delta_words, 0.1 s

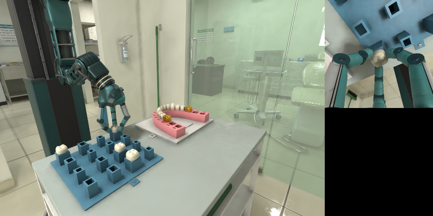R -184 268 581, 0 100 0, -97 0 22, 31, tips 0 -22 153, 20 12 153, -22 13 153. Base. Camera 321, -1 32 95, 100 2 0

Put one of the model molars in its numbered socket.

R right 0 close 15t500506497i493496496m507496497 B500500500
